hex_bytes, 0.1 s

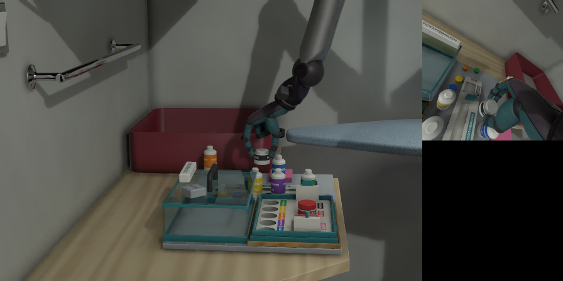R 118 430 1713, 0 100 1, -90 -1 43, 33, tips 15 21 124, 24 69 125, 6 69 125, -10 41 57, -21 41 52. Base. Camera 541, 0 23 97, 100 2 0

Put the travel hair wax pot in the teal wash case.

89F7737928007FD71BCFE800800800800800800800800800800800800800800800800800800
